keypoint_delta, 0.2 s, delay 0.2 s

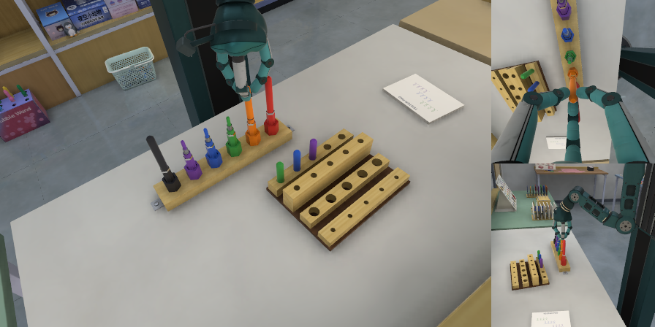R -42 375 495, 0 100 0, 7 0 100, 13, tips 0 -15 152, 13 7 152, -13 8 152. Camera 546, -9 77 64, 99 11 0

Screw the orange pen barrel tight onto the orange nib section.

R499500500494500516508500485t500514493i482489488m518490489
